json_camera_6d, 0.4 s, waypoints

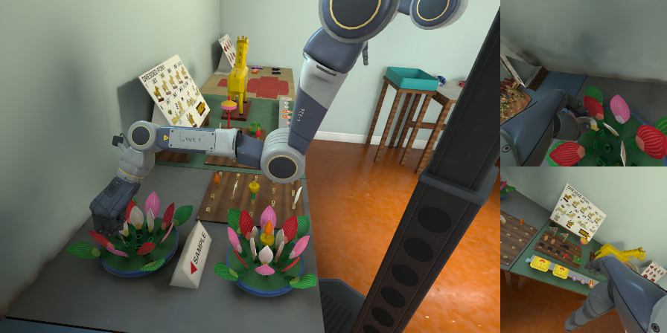R 374 -399 1060, -5 85 53, -94 -22 25, 96, tips 15 -12 123, 21 106 124, 4 106 125, -13 107 122, -28 104 102. L -320 146 676, -4 83 55, 66 -39 64, 0, tips 15 -40 125, 24 -54 126, 7 -55 125, -10 -41 62, -22 -40 56. Base. Camera 604, 5 -85 -53
{"right": {"position": [0.374, -0.399, 1.060], "rotation": [-0.326, 0.489, -0.809, -0.944, -0.216, 0.250], "gripper": 0.096, "thumb": [0.015, -0.012, 0.123], "index": [0.021, 0.106, 0.124], "middle": [0.004, 0.106, 0.125], "ring": [-0.013, 0.107, 0.122], "little": [-0.028, 0.104, 0.102]}, "left": {"position": [-0.320, 0.146, 0.676], "rotation": [-0.747, -0.392, 0.537, 0.664, -0.391, 0.638], "gripper": 0.000, "thumb": [0.015, -0.040, 0.125], "index": [0.024, -0.054, 0.126], "middle": [0.007, -0.055, 0.125], "ring": [-0.010, -0.041, 0.062], "little": [-0.022, -0.040, 0.056]}, "base": [0.000, 0.000, 0.000]}

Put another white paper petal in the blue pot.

{"right": {"position": [0.374, -0.399, 1.060], "rotation": [-0.326, 0.488, -0.810, -0.944, -0.216, 0.249], "gripper": 0.096, "thumb": [0.015, -0.012, 0.123], "index": [0.021, 0.106, 0.124], "middle": [0.004, 0.106, 0.125], "ring": [-0.013, 0.107, 0.122], "little": [-0.028, 0.104, 0.102]}, "left": {"position": [-0.319, 0.145, 0.676], "rotation": [-0.747, -0.392, 0.537, 0.663, -0.391, 0.638], "gripper": 0.000, "thumb": [0.015, -0.045, 0.123], "index": [0.024, -0.053, 0.125], "middle": [0.006, -0.054, 0.124], "ring": [-0.010, -0.041, 0.062], "little": [-0.021, -0.040, 0.057]}, "base": [0.000, 0.000, 0.000]}
